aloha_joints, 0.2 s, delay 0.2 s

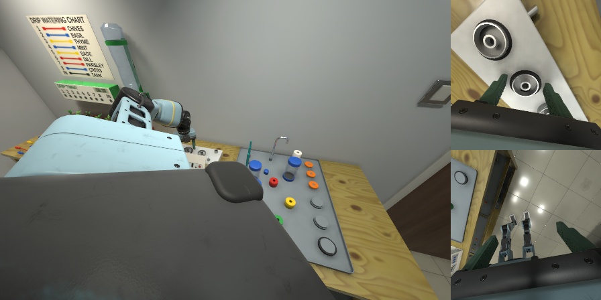R joints 106 39 -56 131 -71 115 -85, 325 -168 348, 0 0 -100, 0 -100 0, 110. L joints 81 96 -104 58 -61 57 -134, 193 797 50, 0 -1 -100, 100 6 0, 68. Torso joints 460. Base. Head 66 39. Camera 115 78 607, 32 71 -63, 91 -41 0
[1.406, 1.682, -1.815, 1.017, -1.062, 0.992, -2.342, 0.62, 1.849, 0.684, -0.980, 2.279, -1.240, 2.013, -1.487, 1.00, 0.460, 0.000, 0.000, 0.000, 1.151, 0.686]

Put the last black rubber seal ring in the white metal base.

[1.411, 1.695, -1.790, 1.021, -1.083, 1.017, -2.336, 0.62, 1.849, 0.684, -0.980, 2.279, -1.240, 2.013, -1.487, 1.00, 0.460, 0.000, 0.000, 0.000, 1.151, 0.686]
